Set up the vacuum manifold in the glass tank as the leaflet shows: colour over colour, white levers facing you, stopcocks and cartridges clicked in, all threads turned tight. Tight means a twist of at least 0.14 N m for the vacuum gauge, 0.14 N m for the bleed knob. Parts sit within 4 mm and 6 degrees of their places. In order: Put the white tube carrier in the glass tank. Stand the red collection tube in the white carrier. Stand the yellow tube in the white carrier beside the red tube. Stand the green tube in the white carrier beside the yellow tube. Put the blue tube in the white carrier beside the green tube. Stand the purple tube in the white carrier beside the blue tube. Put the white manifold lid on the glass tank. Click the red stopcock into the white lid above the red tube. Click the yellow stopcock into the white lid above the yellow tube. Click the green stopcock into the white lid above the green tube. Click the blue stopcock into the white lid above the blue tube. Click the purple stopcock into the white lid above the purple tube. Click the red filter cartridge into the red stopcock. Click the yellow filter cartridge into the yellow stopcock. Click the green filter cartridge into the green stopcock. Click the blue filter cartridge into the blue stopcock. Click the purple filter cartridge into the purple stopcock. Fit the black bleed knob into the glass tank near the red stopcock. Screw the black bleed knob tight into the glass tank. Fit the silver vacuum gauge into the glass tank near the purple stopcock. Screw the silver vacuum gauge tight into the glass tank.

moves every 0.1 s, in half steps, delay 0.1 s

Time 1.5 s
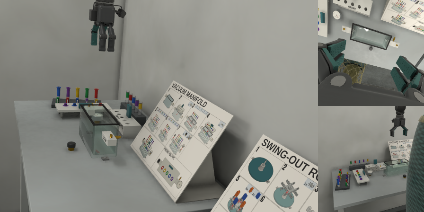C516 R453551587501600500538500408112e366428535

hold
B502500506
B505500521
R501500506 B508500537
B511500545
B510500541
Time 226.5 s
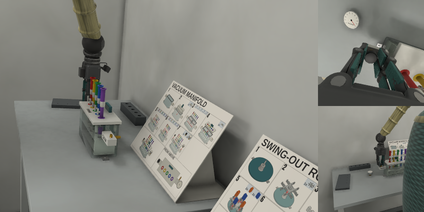C516 R438611626499600500531500405027e415459554

R497500500499612499500
R499500501499610499500e443480565
R499500501499610499500
R499500501499608499500
R499500501499610499500
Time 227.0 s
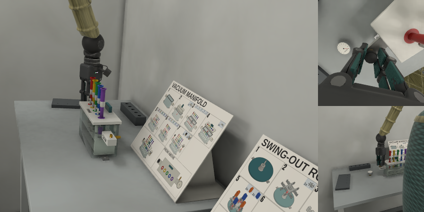C516 R438611626500600501433500426027e400453570

R499500501497610500500e445496560
R500500503497600500500
R500500503499562499500
hold
hold
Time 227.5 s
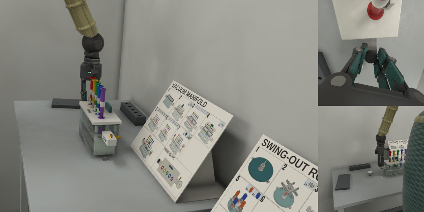C516 R438611626500600500400500496027e387452584

R500500500500500500500
hold
hold
hold
R500500503500500500510
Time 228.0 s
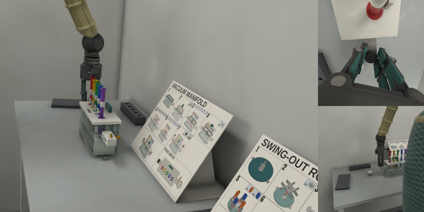C516 R438611626500600500400500496027e387452585

R500500503501492499507
R499500501501454499500
R500498500500414500500
R501500499500396503500e556504442
R500500500501390501500
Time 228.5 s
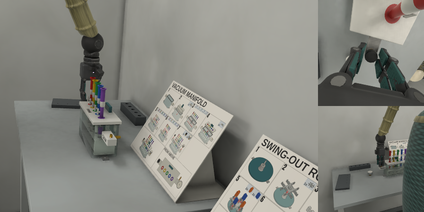C516 R438611626500600500411500454034e391452580

R500500500500390500500e558510437
R499498499500390500500
R500500500501392501500
R500500500501392501500
R500500500500392500500e556526440
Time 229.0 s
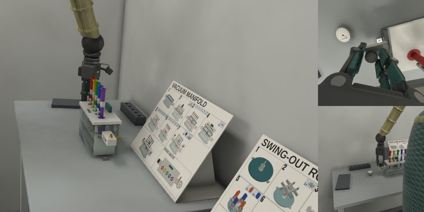C516 R438611626500600500495500400034e406455563

R499500501500392500500
R500500500500392500500
R500500500500400500486e550538445
R500500500500438500500
R500500500500488500500
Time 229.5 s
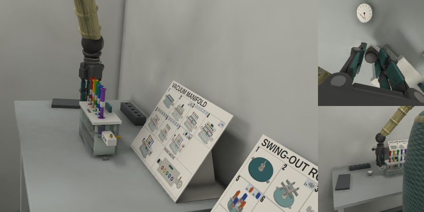C516 R438611626500600500579500439028e421464547

R499502501500544500500
R499502501500588500500
R499502501500608500491e449466559
R497502500500612500500
R497502500499610499500
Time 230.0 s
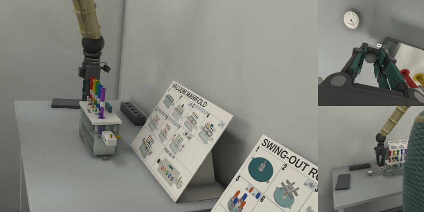C516 R438611626500600500530500405027e415460554

R499502501499610499500e443476565
R499502501499610499500
R499502501499610499500
R499500501499610499500
R499500501497612500500e444494560
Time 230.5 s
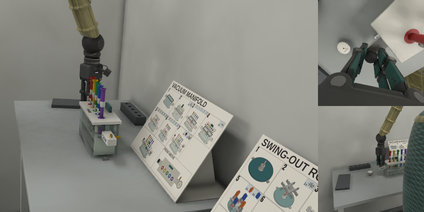C516 R438611626500600501434500425027e400453570

R499500501497610500500
R500500503499602499500
R500500503499562499500
R500500503499522499500
hold
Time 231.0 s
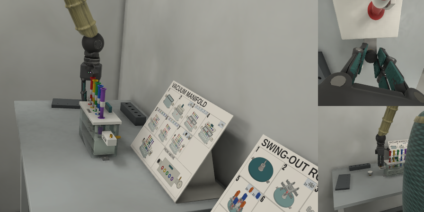C516 R438611626500600500400500495027e387453584

hold
R500500500500500500500
hold
hold
hold
R500500503500500500510
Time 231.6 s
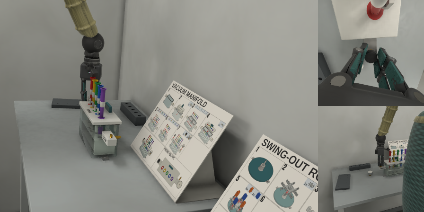C516 R438611626500600499400500496027e386453585

R500500503501494499507
R499500501501456499500
R500500500501414501500
R501500499501394501500e558504440
R501502499500390500500
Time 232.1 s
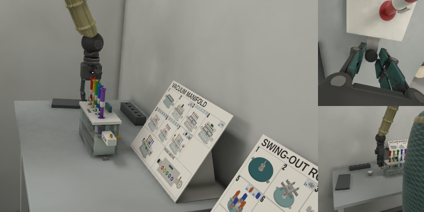C516 R438611626500600500407500464034e391452580

R500500500500390500500
R497498503500390500500e558514437
R500500500500392500500
R501502499501392501500
R500500500500392503500
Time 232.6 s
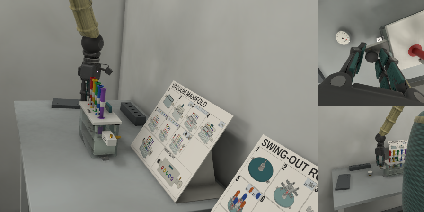C516 R438611626500600500484500401034e406455564

R499500501500392500500e558532437
R499500501500392500500
R499500499500398500486
R501500499500438500500
R500500500500486500500
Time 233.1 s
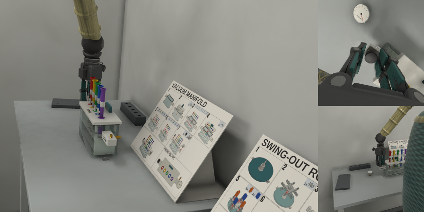C516 R438611626500600500575500434032e420464548

R499500501500538500500e487490513
R499500501500574500500
R499500501500590500500
R497500500500594500490
R497500500500592500500e454476550
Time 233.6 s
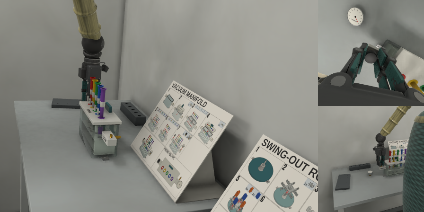C516 R438611626500600500547500412027e416460553

R497500500499592499500
R499500501499592499500e453482552
R499500501499594499500
R499500501499592499500
R499500501499592499500
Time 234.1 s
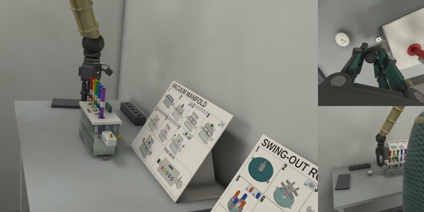C516 R438611626500600500462500408027e403455566

R499500501499592499500e456492552
R499500501499588499500
R500500503500574500500
R499500504500558500500
R500500503500552500500
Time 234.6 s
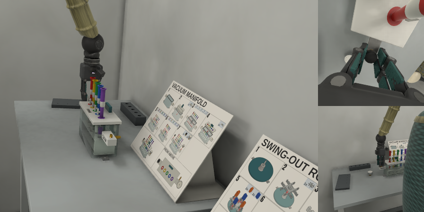C516 R438611626500600500407500464027e392453579

R500500503499546499500
R500500503499528499500
R500500503500512500500
hold
hold
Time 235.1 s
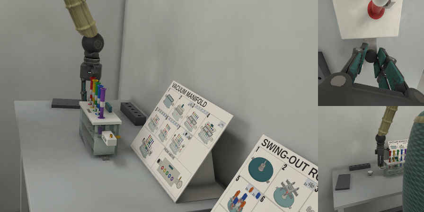C516 R438611626500600500400500495027e387453585

R500500500500500500510
R500500500500500500509
hold
hold
hold
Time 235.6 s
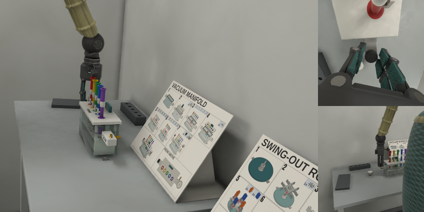C516 R438611626500600500400500496036e386453585

R499500501
hold
hold
hold
R502478507500486500500
R503458514500468500532e501480467
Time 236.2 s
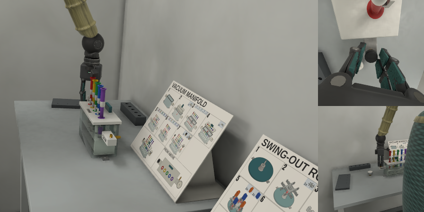C516 R438611626500600500400500496036e387453585

R506450523500444500500
R508454530501424501500
R509466537501412501500
R511480541500408500500
R509488542500406500500e555518464
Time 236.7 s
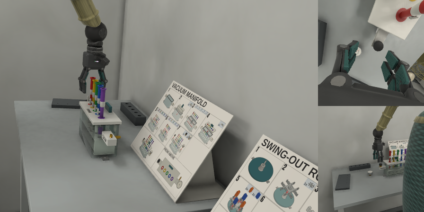C516 R440600633500600500418500442068e391449575

R508488541501406501500e560524461
R511498538501408501500e559532468
R509516539500408500500e560544481
R508552541500408500500
R509584539501410501500
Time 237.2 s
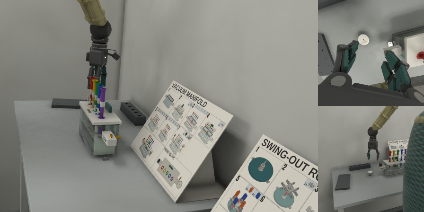C516 R442599644500600500493500400068e406457567

R508606530501428501500
R505610521501450499500e550584532
R500584511501474499500e530560526
R497554503501490499500
R497524500
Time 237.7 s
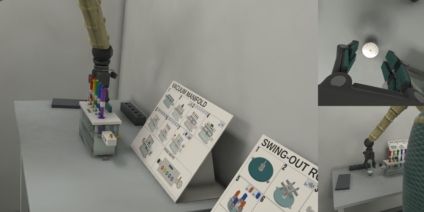C516 R444624651500600499550500413068e421478573

hold
hold
R500516500
R499532499
R499536499
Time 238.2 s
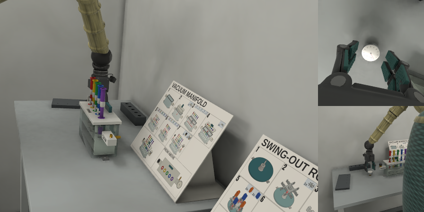C516 R444628651500600500551500414068e421480575

R499530501
R497522500
R497512500500502500500
hold
hold
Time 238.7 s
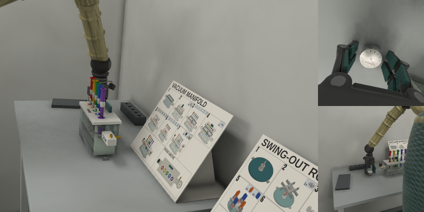C516 R444636651500600500550500414068e422485578

R500500500500500500476
hold
hold
hold
hold
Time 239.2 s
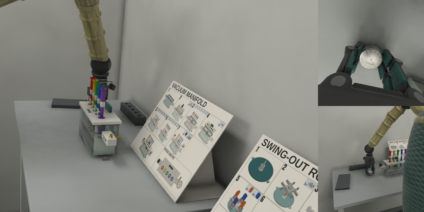C516 R444636651500600500550500413048e422485578

R500498500500500500495
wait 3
R503482497
R513460493e504478470
R532430481e509466445
R552410467
R574412452
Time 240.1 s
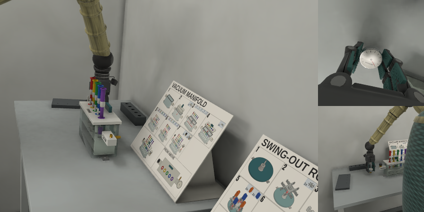C516 R447627649500600500550500413048e423480572

R588428438
R595450425e529494409
R593466415500500500500
R587472404
R575472397
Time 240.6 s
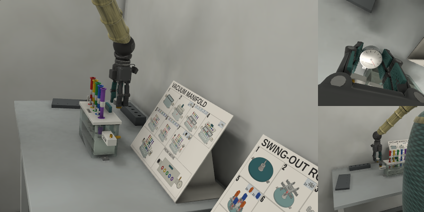C516 R470610631500600500550500413048e429475549

R562472387e512490404
R545474382e507488398
R530474374e495482395
R513474374
R496470374
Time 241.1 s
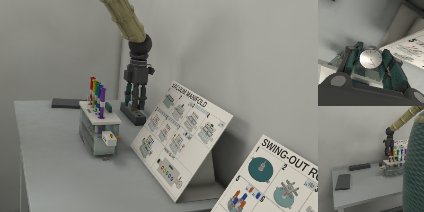C516 R486603600500600501550500413048e431472521

R482470374e468470392
R470472376499500501500
R461478376
R458496390
R459514413e471494433
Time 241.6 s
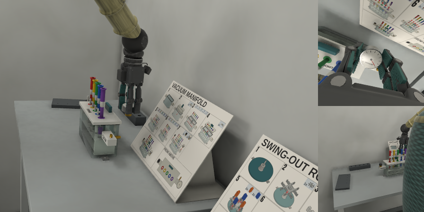C516 R481596565500600501550501413048e421464491

R471528444e488504461
R482530469e500506486
R491520489
hold
hold
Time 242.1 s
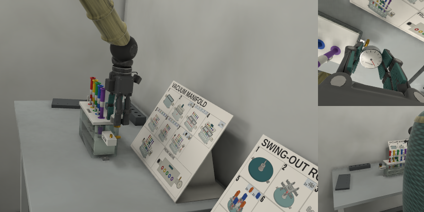C516 R475602551500600500550500413048e418464481

hold
R493508493
R487518485
R483522481
R481520482
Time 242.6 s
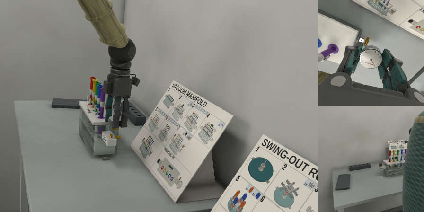C516 R473604549500600500550500413048e417464481

R488514489
R496508499
R499506501
R499508501
R499510501
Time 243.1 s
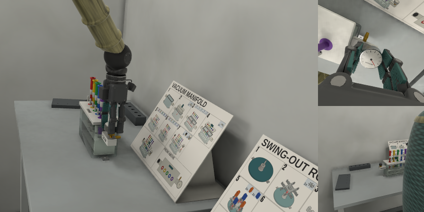C516 R471608546500600500550500413048e418465481

R500508500
hold
hold
R501502501500532500500e497490517
R501500501500562500500
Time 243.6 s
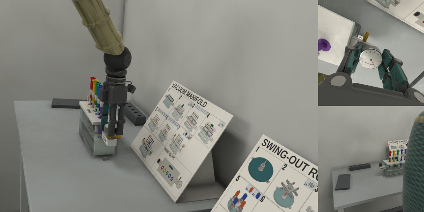C516 R471609546500600500550500413048e419465481

R501500501499574499500e492470551
R501500501499576499500
R501500501499576499500
R501500501499570499500
R501500501499544499500
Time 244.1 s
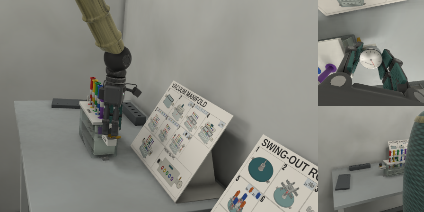C516 R471609546500600501487500401048e417458494

hold
hold
R500500500500500500500
hold
hold
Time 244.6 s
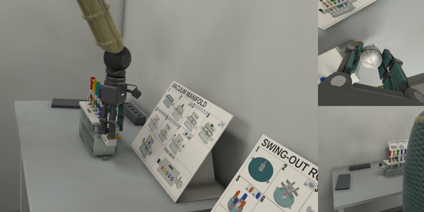C516 R471609546500600501468501405048e416456499

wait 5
R500500500500500500510
hold
R500500500500494500500
R499498501500456500500
R499498501500414500500e510530438
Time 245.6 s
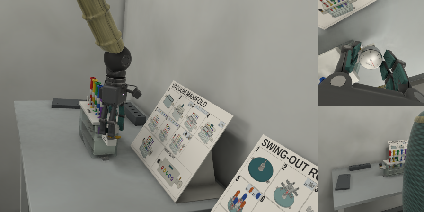C516 R471610546500600501470501405058e416456498

R499500499500394500500
R500502497500390500500e514546419
R500500500500392500500
R500498503500392500500e511550430
R499498504500390500500
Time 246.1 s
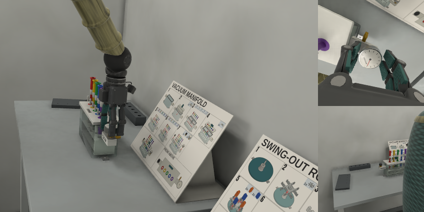C516 R471610546500600500559500419058e419466479

R499500501501392501500e509550439
R499500501501392501500
R500502500500392500500e506548450
R499500501500394500500
R497500500501396501500
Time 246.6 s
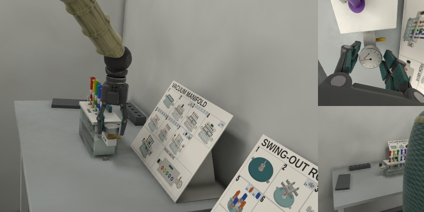C516 R471609546500600500600500509058e421480464

R499498501501396501500e504538465
R499500501501396499500
R499500501501396499500e502534472
R499500501500398500500
R499500501500396500500e504532479
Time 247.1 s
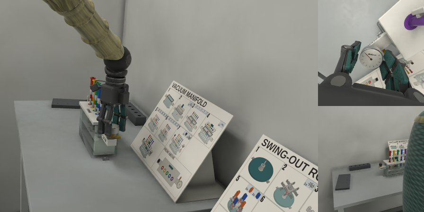C516 R471609546500600500547500588058e422490455

R499500501500396500500
R500500500501396501500e501528482
R500498500501398501500e501530482
R499500501500420500486e502538477
R499498501500462500500
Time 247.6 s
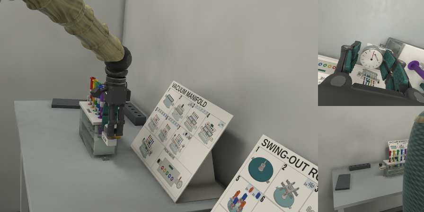C516 R471610546500600500453500588058e423498450

R499500501500516500500e499488507
R500500500499566499500e496450530
R500500500499596499500
R500500500499606499495
R500500500499606499500e498466526
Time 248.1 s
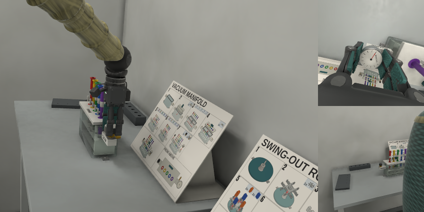C516 R471609546500600500475500597048e422494452

R500500500497604500500
R500500500499604501500e499466527
R500500500497604500500
R500500500497604500500e496460535
R500500500497604500500
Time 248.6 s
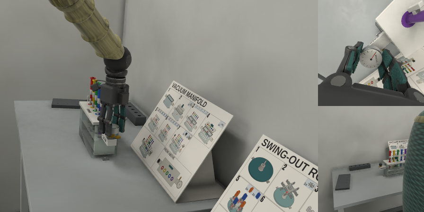C516 R471610546500600501568499573048e422484459

R500500500497606500500e495458543
R500500500497608500500
R500500500499608501500e494452555
R500500500499610501500e493452560
R500500500497610500500
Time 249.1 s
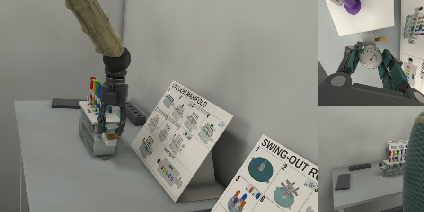C516 R471610546500600501598500481048e420473471

R500500500497610500500e491452572
R500500500497608500500
R500500500497608500500
R500500500497608500500e487458585
R500500500497608500500
